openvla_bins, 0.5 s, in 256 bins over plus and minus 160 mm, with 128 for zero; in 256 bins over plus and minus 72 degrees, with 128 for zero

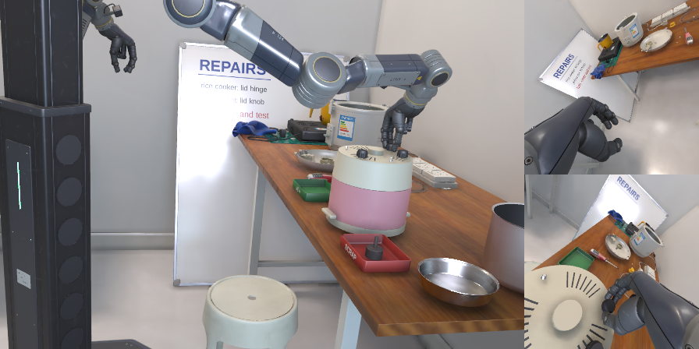R 340 -77 1285, -9 96 27, -16 -29 95, 19, tips 15 30 124, 24 64 125, 7 64 125, -10 40 64, -21 40 57. L -440 -336 1545, -9 96 28, -60 17 -78, 23, tips 15 -28 124, 24 -66 126, 7 -66 125, -10 -40 66, -22 -39 60. Base. Camera 460, 9 -96 -28

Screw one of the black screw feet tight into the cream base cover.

127 128 128 121 198 148 8 128 129 127 128 127 128 128 127 128 128 128 125 128 128 126 128 128 128 128 128 128 62 128 128 128 128 128 128 128 128 128 128 128 128 128 128 128 128 128 128
